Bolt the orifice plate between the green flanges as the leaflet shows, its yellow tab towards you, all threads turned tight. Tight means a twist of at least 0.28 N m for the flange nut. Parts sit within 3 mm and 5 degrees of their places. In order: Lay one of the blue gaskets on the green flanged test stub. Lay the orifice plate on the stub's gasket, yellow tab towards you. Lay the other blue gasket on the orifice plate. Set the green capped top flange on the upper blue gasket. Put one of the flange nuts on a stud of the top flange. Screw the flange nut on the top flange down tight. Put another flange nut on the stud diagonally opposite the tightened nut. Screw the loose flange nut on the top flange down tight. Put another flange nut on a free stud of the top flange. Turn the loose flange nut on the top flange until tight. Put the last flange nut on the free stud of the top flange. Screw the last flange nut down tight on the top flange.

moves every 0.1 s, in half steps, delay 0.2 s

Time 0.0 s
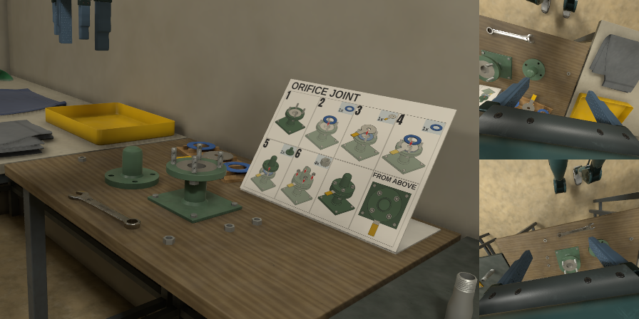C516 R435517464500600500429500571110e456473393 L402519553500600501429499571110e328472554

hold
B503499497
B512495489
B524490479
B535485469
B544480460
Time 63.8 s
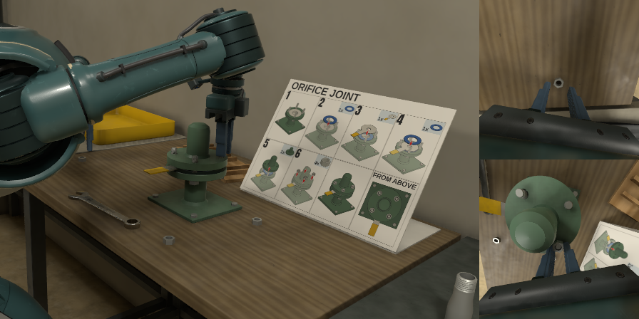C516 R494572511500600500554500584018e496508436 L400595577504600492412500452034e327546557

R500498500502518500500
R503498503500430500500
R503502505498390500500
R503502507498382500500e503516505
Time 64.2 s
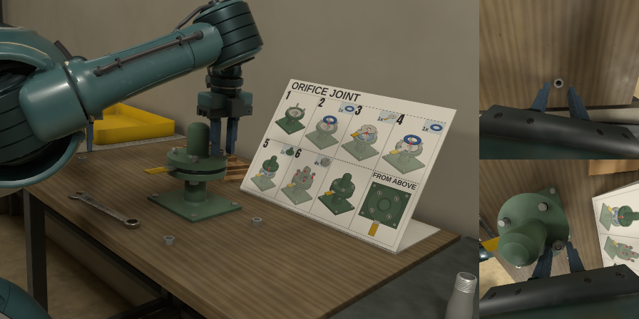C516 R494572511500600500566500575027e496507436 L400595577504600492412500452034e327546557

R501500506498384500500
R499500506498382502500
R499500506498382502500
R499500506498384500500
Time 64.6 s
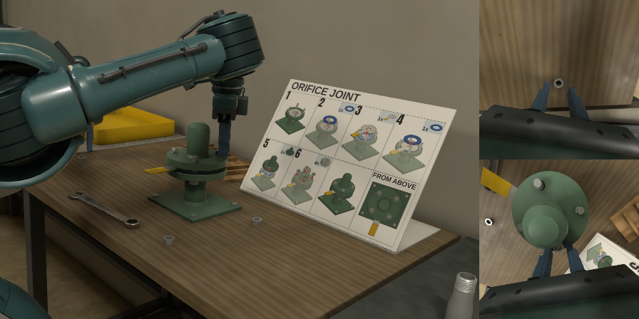C516 R495572512500600500482500598027e497512437 L400595577504600492412500452034e327546557

R497500503498382500500e501510504
R495502503498400500488
R500502500500482500500
R503500497502572500500
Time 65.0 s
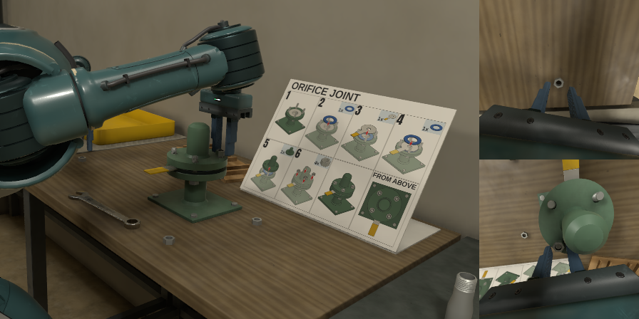C516 R494572513500600500415500552025e497514438 L400595577504600492412500452034e327546557

R503498495502610500500
R503498495502616500500
R501498494502618500500e495478495
R501498494502618498500
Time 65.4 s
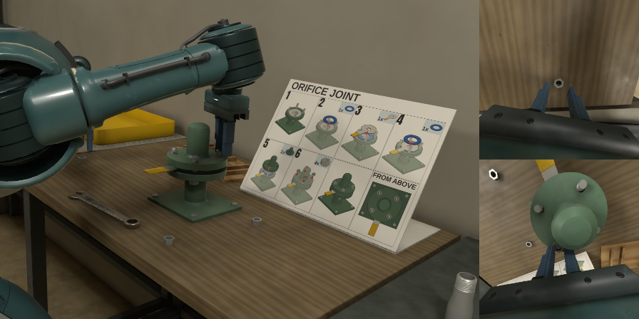C516 R495572512500600500467500594018e497513437 L400595577504600492412500452034e327546557

R499498494502616498500
R499498496502618500500
R497498495502618500500
R497498497502608498500e490474498
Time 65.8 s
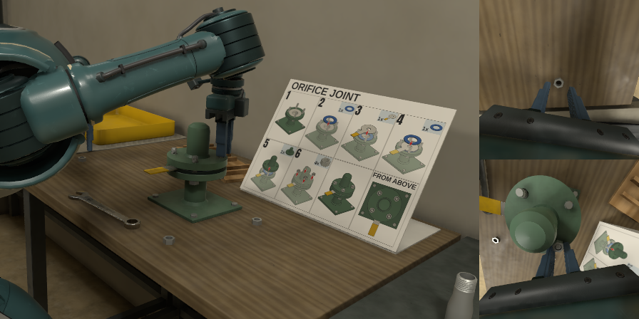C516 R494573511500600500554500584018e496508436 L400595577504600492412500452034e327546557

R498498500502568498500
R500498500500524500500
R502498500500504500500
hold
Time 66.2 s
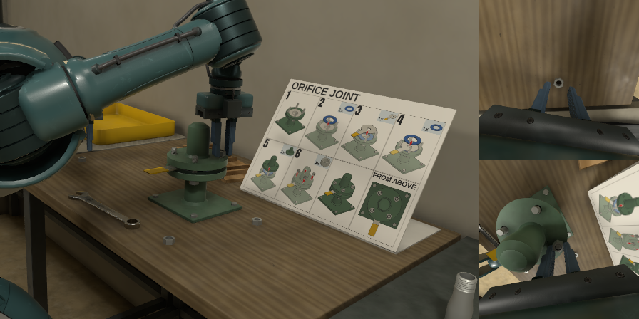C516 R494573510500600500589500546018e495505436 L400595577504600492412500452034e327546557

R502498502500490500509
R503498503500450500500
R505498505500406500500
R503502505498386500500
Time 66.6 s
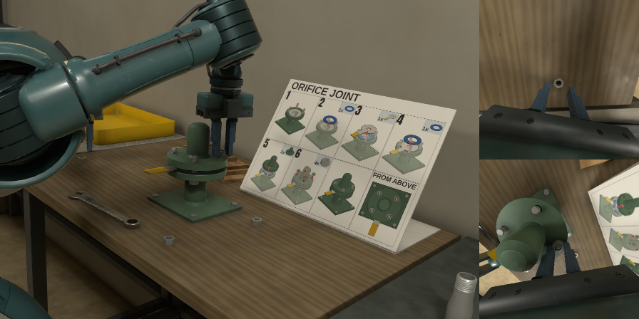C516 R494572511500600500580500560027e495506436 L400595577504600492412500452034e327546557

R501502504498382500500
R501500504498384500500e503514503
R501500504498384502500
R496500507498382502500
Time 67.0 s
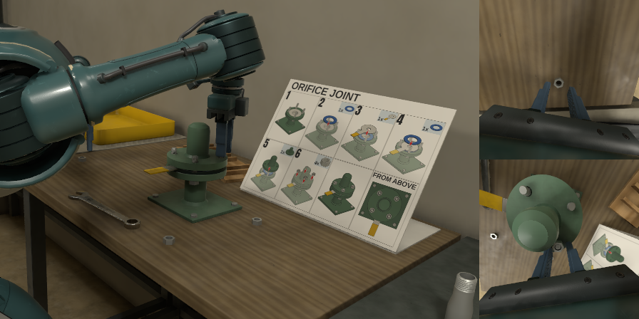C516 R495572512500600500505500600027e497511437 L400595577504600492412500452034e327546557

R497502505498382502500
R497500503498382500500
R495500503500400500488e502506502
R498500502500482500500
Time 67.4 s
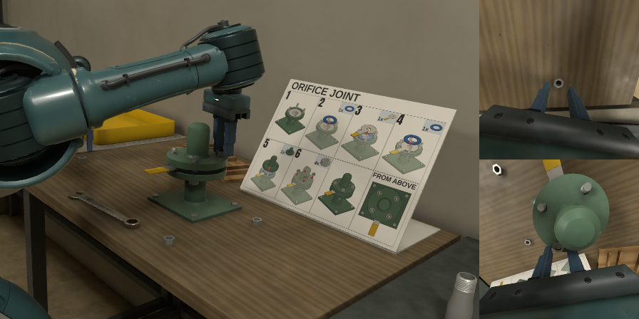C516 R494572513500600500425500566027e498515438 L400595577504600492412500452034e327546557

R504500499500572500500
R505500495502610500500
R503500495502616498500
R503500495502618498500e495478495
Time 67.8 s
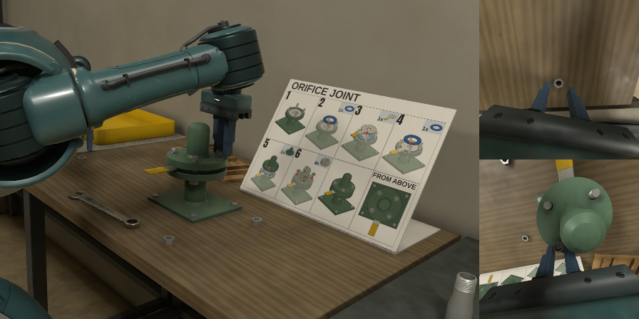C516 R494572513500600500447500585018e497513437 L400595577504600492412500452034e327546557

R501500494502616500500
R501500494502616500500
R499500496502618498500
R499500496502618498500
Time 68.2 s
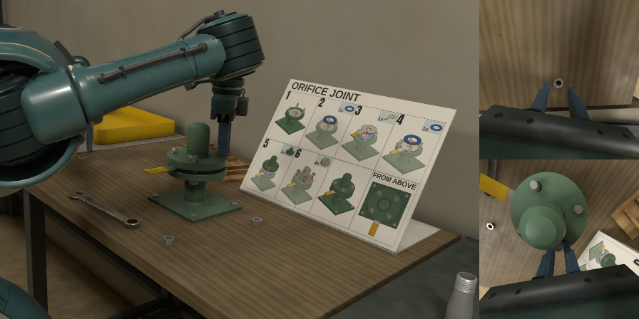C516 R494572511500600500533500594018e496509436 L400595577504600492412500452034e327546557

R498500498502600498510
R500500500500518498509e496492499
R503500503500430500500
R503500505498388502500
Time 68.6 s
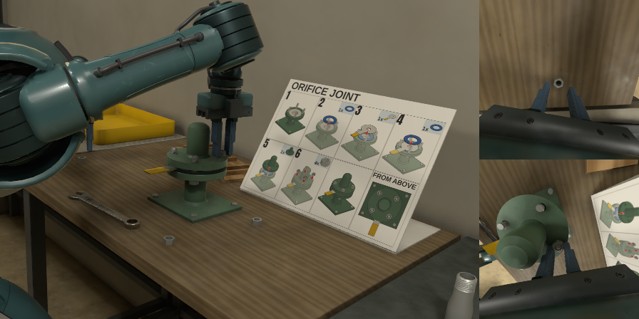C516 R494573511500600500579500561027e495507436 L400595577504600492412500452034e327546557

R503500505498382500500
R501500506498384500500e503514505
R499502506498384500500
R499502506498382502500
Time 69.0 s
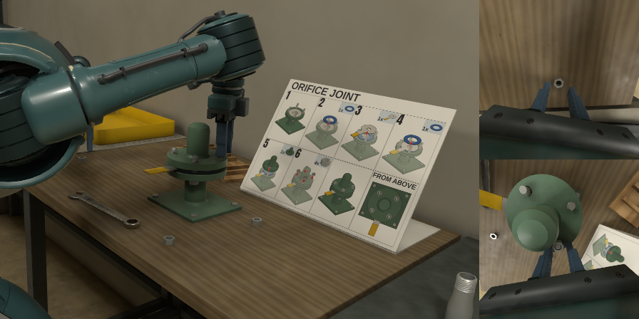C516 R495572512500600500505500600027e497511437 L400595577504600492412500452034e327546557

R499500506498382502500
R497500505500384500500
R495500503500400500488e502506502 L500500500
R498500500498482500500
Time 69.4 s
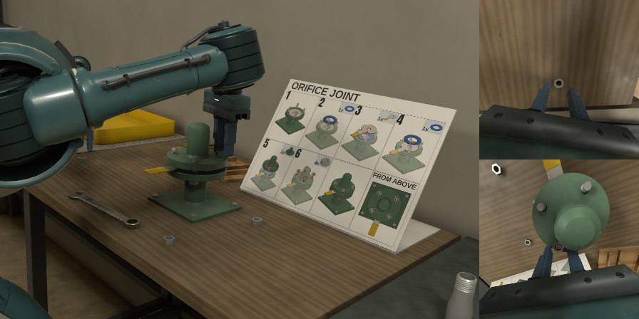C516 R494573513500600501425500566027e498515438 L400595577504600492412500452034e327546557

R503500497500570500500
R505500495502610500500
R503500495502616500500
R501500494502618498500e495478495
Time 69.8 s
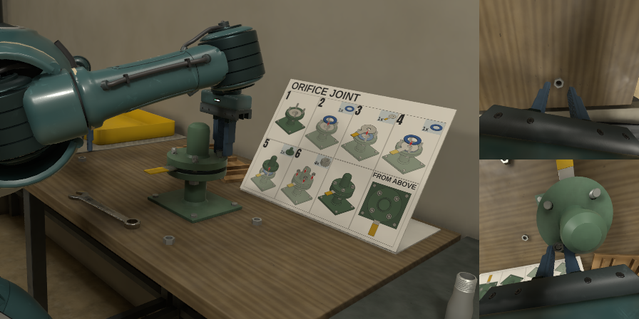C516 R494573513500600500447500585018e497514437 L400595577504600492412500452034e327546557

R501500494502618498500
R499500494502618500500
R499500496502616500500
R497500495502616498500
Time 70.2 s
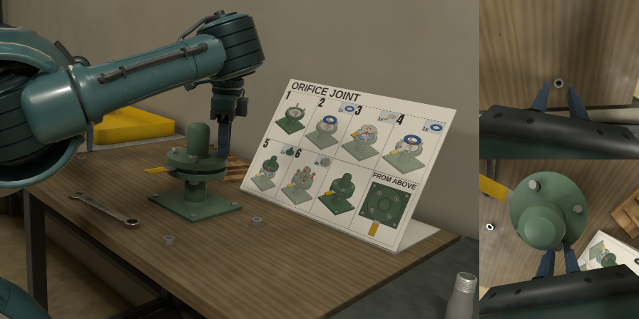C516 R495573511500600500534500594018e496509436 L400595577504600492412500452034e327546557

R497500497502600498509
R500500500500516500500e496492499
R503500503500430500500
R503500505498392500500
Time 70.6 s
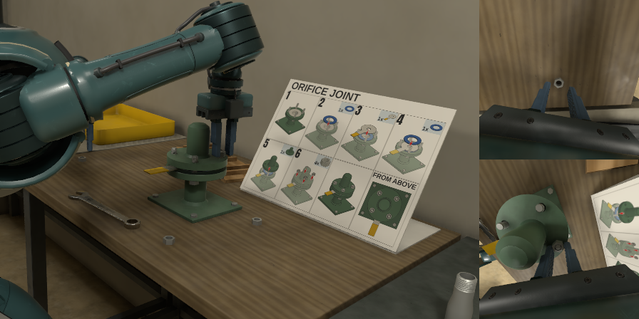C516 R494573511500600500579500561027e495507436 L400595577504600492412500452034e327546557

R503500505498382500500
R501500506498382502500
R501500506498384502500
R499500506498382500500e501510504
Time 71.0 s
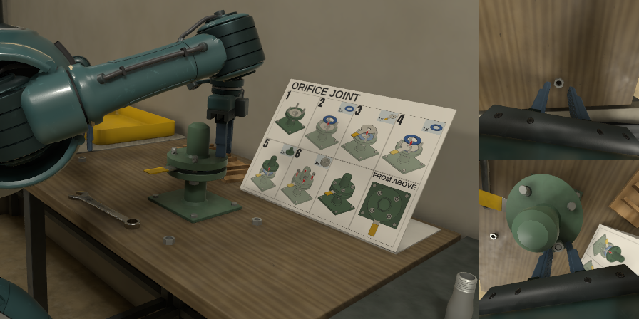C516 R495573512500600500505500600027e497511437 L400595577504600492412500452034e327546557

R497500505498382500500
R495502505498384502500
R497502503500400502488
R500500500500482500500
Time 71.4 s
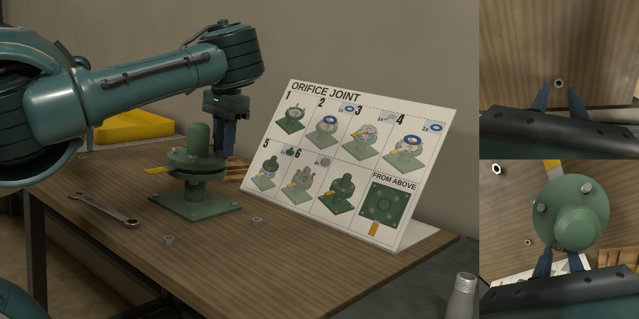C516 R494573513500600500425500566027e497515438 L400595577504600492412500452034e327546557

R503500497500572498500
R505500495502610498500e497480495
R503500495502616500500
R501500494502618500500
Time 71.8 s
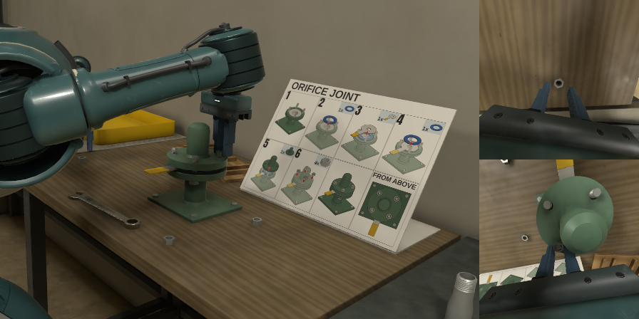C516 R494573513500600500447500585018e497513437 L400595577504600492412500452034e327546557

R501500494502618500500
R499500494502616498500
R499498496502616498500e493476496
R497498495502616500500
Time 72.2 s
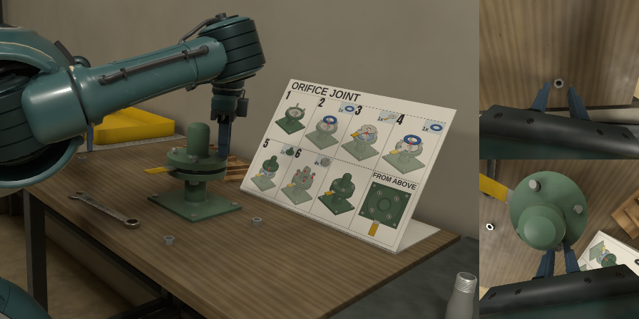C516 R495573511500600500534500594018e497510436 L400595577504600492412500452034e327546557

R497498497502610498500
R498498500502568498500
R500498500502524500500
hold
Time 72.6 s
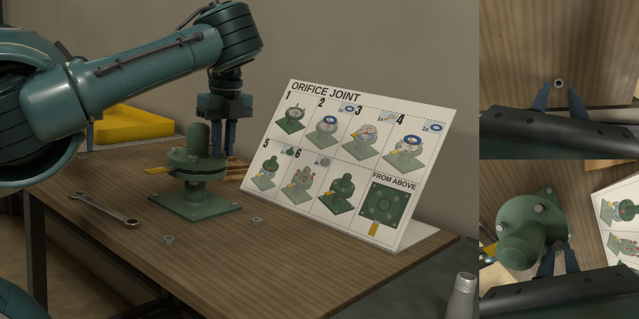C516 R494573510500600500588500548018e495506436 L400595577504600492412500452034e327546557

hold
R503498503500450500509
R505498505498400500500
R503500505498382500500e505516503
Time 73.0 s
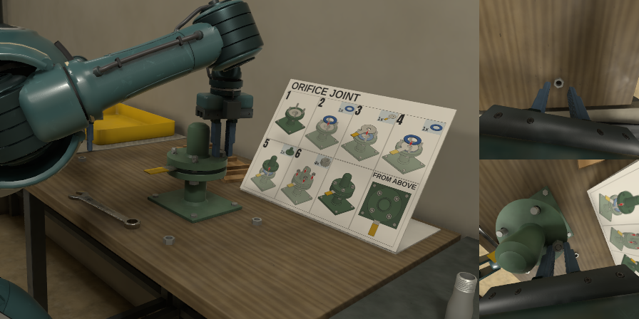C516 R494573511500600500581500558021e496507436 L400595577504600492412500452034e327546557

R501502504498382500500
R501502506498382502500
R501502506498382502500
R499500506498384500500
